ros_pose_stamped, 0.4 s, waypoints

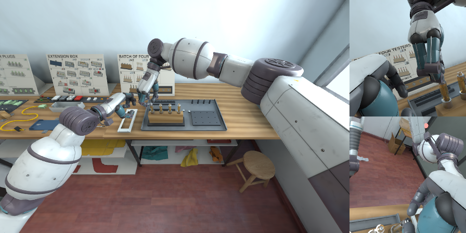R 720 130 155, 0 2 -100, -79 61 1, 5, tips 24 40 133, 27 76 135, 8 54 92. L 703 218 134, 45 -39 -80, -86 7 -51, 10, tips 24 -36 133, 26 -80 135, 9 -54 92. Base. Head 0 45. Camera 232 -1 545, 71 0 -71, 0 -100 0
right_pose: {position: {x: 0.7199, y: 0.1299, z: 0.1550}, orientation: {x: -0.439, y: 0.898, z: 0.009, w: 0.006}}
right_gripper: {position: 0.0048}
right_thumb: {thumb_x: 0.0241, thumb_y: 0.0402, thumb_z: 0.1332}
right_index: {index_x: 0.0267, index_y: 0.0764, index_z: 0.1355}
right_middle: {middle_x: 0.0084, middle_y: 0.0545, middle_z: 0.0925}
left_pose: {position: {x: 0.7030, y: 0.2179, z: 0.1337}, orientation: {x: -0.607, y: 0.730, z: -0.310, w: 0.050}}
left_gripper: {position: 0.0104}
left_thumb: {thumb_x: 0.0238, thumb_y: -0.0363, thumb_z: 0.1332}
left_index: {index_x: 0.0265, index_y: -0.0800, index_z: 0.1352}
left_middle: {middle_x: 0.0087, middle_y: -0.0542, middle_z: 0.0924}
base: {forward: 0.0000, left: 0.0000, turn_left: 0.000}
head: {pan: 0.000, tilt: 0.786}

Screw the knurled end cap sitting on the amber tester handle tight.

right_pose: {position: {x: 0.7159, y: 0.1303, z: 0.1553}, orientation: {x: -0.763, y: 0.646, z: 0.000, w: -0.005}}
right_gripper: {position: 0.0045}
right_thumb: {thumb_x: 0.0240, thumb_y: 0.0399, thumb_z: 0.1333}
right_index: {index_x: 0.0263, index_y: 0.0767, index_z: 0.1359}
right_middle: {middle_x: 0.0084, middle_y: 0.0545, middle_z: 0.0920}
left_pose: {position: {x: 0.7029, y: 0.2183, z: 0.1340}, orientation: {x: -0.606, y: 0.730, z: -0.312, w: 0.049}}
left_thumb: {thumb_x: 0.0239, thumb_y: -0.0358, thumb_z: 0.1332}
left_middle: {middle_x: 0.0080, middle_y: -0.0540, middle_z: 0.0920}
base: {forward: 0.0001, left: 0.0001, turn_left: 0.000}
